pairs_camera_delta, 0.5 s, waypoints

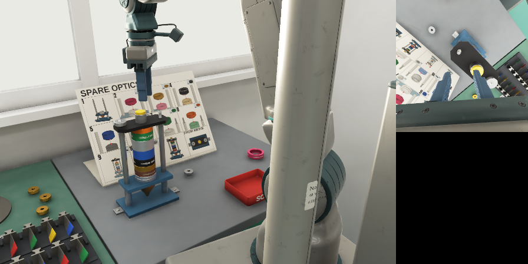R -132 -97 865, 1 92 38, -11 38 -92, 39. Camera 541, -1 -92 -39

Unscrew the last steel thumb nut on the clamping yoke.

position x=-54 y=+25 z=-56 rotation rx=+0.3 ry=+20.1 rz=+7.9
